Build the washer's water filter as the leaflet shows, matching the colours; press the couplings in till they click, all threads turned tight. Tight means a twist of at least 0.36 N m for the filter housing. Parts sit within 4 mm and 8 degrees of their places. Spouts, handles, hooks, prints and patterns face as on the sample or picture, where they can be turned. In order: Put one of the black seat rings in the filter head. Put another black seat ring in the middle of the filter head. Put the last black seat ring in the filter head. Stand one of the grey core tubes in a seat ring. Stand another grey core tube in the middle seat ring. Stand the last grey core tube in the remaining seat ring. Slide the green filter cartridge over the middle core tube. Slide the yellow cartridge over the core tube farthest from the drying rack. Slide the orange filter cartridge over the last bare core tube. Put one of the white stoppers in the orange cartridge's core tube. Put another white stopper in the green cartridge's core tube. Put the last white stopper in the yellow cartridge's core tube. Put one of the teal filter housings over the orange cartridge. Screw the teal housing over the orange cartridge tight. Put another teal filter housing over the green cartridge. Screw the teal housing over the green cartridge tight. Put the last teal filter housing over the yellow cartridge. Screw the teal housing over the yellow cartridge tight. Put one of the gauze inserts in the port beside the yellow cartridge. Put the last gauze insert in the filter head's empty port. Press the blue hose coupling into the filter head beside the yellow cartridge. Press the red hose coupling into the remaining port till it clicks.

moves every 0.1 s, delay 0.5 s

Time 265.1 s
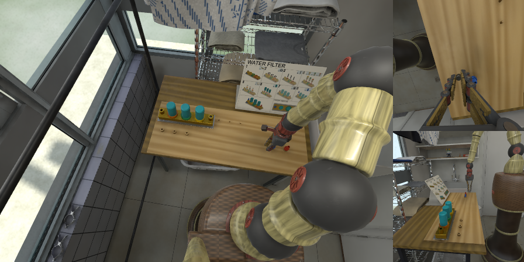C564 R595733343501600500531500595012e579566309

R450491522
R451492523
R451491523
R451491522
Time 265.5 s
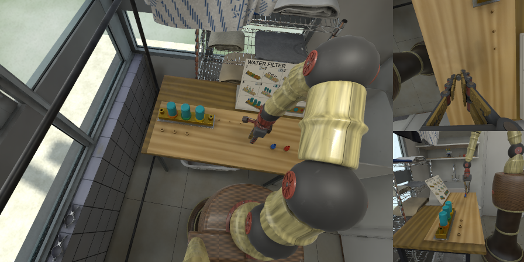C564 R574730352501600500531500595012e564564313

R451491522
R451491523
R451491522
R451491522
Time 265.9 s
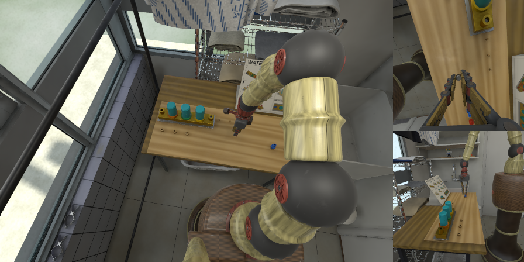C564 R552726362501600500531500595012e551564315

R451491522
R451491522
R451491522
R452491522
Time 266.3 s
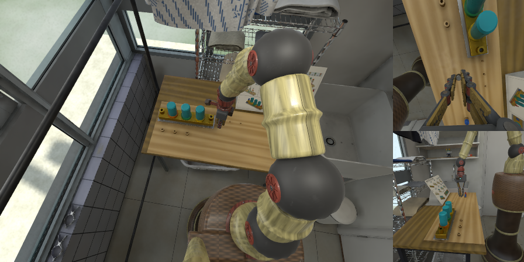C564 R531723372500600500531500595012e539564317

R452491521
R452491521
R452491521
R452492521
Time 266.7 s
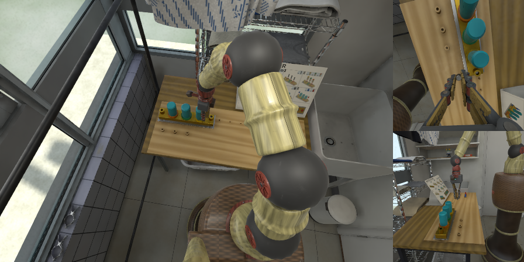C564 R509720381500600500531500595012e527568319

R451494521
R452498521
R453503521
R458511518
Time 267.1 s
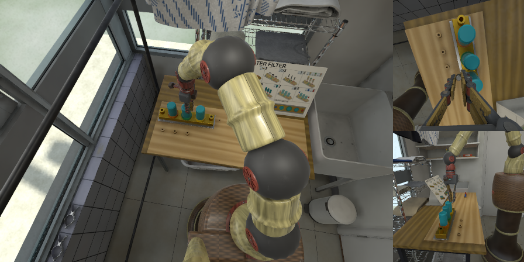C564 R487716391500600500531500595012e517573322

R466518514
R477527510
R487532505
R495532501
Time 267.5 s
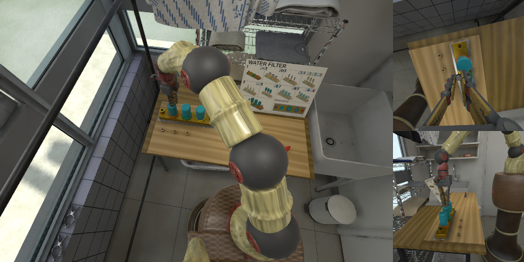C564 R466715401500600499531500595012e506582326

R500526500
R503518499501500500500
R503510499
R501503498
